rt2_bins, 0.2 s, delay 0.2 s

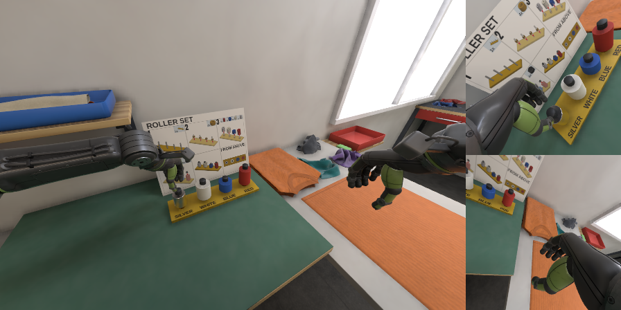R 379 -299 231, -1 0 -100, 100 9 -1, 49, tips 14 15 124, 21 79 125, 4 79 125, -13 80 122, -28 81 110. L 524 189 129, 1 0 -100, -100 2 -1, 33, tips 16 -24 124, 21 -71 125, 4 -73 125, -12 -73 122, -28 -76 109. Base. Head 0 32. Camera 111 0 495, 85 0 -52, 0 -100 0

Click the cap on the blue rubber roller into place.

0 128 128 128 128 128 128 123 128 128 128 128 128 128 128 128 128 128 128 128 128 128 128 128 129 127 128 128 128 160 128 128 128 128 128 128 128 128 128 128 128 128 128 128 128 128 128 128 128 128
